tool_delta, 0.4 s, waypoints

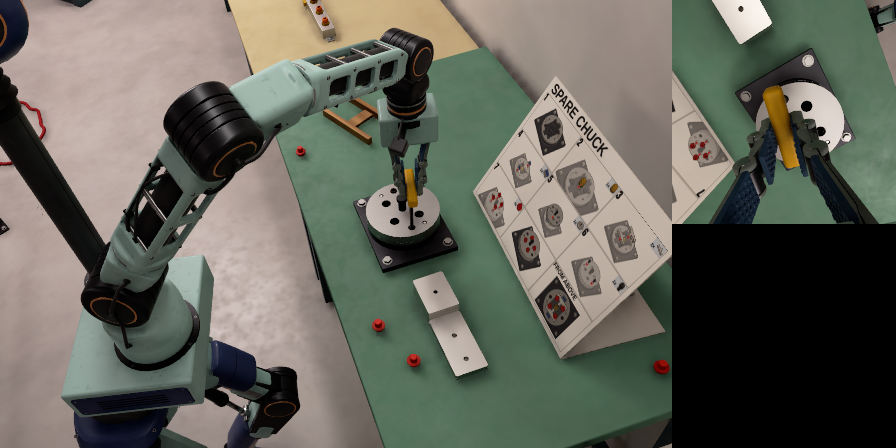R 36 838 825, 0 100 1, -100 0 -3, 17. Base. Camera 1015, -9 75 66, 99 12 0

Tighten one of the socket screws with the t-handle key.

R499500499501500532483 B500500500
